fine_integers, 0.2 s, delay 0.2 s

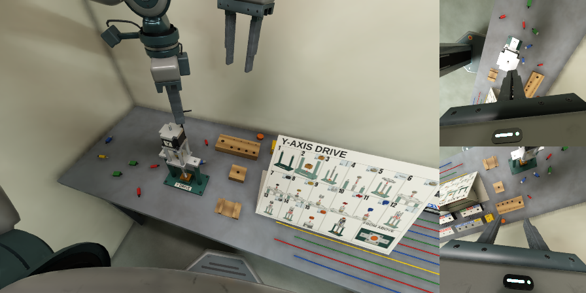R 625 32 1187, -1 0 -100, 57 82 0, 60. L 455 172 1105, 0 0 -100, 93 36 0, 3. Base. Head 9 50. Camera 132 13 1397, 63 10 -77, 15 -99 0
62466,3185,118706,-9378,-29905,-37,6009,45525,17241,110459,17781,25888,-18,308,0,0,0,1513,8721

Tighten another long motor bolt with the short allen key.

62466,3176,118709,-9379,-29906,-37,6009,45520,17236,110182,18566,25332,-33,44,4,4,-1,1513,8697
